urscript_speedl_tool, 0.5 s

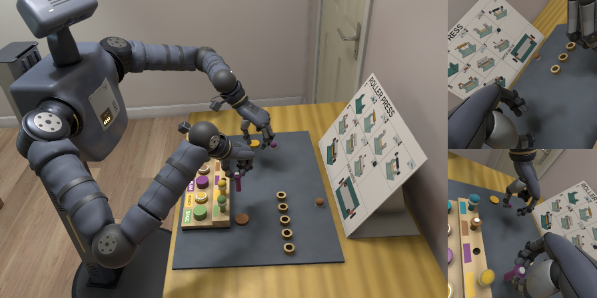R -27 716 809, 1 100 -1, 71 0 71, 17, tips 16 31 124, 24 62 125, 6 64 124, -10 43 56, -22 41 51. L 39 745 985, -1 100 0, -90 0 44, 33, tips 15 -23 124, 24 -71 125, 6 -71 125, -10 -40 66, -22 -39 59. Base. Camera 848, -5 61 79, 100 9 0

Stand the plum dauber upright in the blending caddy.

speedl(in_tool([0.140, 0.035, 0.026, 0.00, 0.01, -0.16]), a=5) # right
rq_move(251) # right
set_thumb([0.000, 0.000, 0.000]) # right
set_index([0.000, 0.000, 0.000]) # right
set_middle([0.000, 0.000, 0.000]) # right
set_ring([0.000, 0.000, 0.000]) # right
set_little([0.000, 0.000, 0.000]) # right
speedl(in_tool([-0.183, -0.026, 0.073, -0.01, 0.00, -0.20]), a=5) # left
rq_move(166) # left
set_thumb([0.000, 0.000, 0.000]) # left
set_index([0.000, 0.000, 0.000]) # left
set_middle([0.000, 0.000, 0.000]) # left
set_ring([0.000, 0.000, 0.000]) # left
set_little([0.000, 0.000, 0.000]) # left
set_base([0.000, 0.000, 0.000])
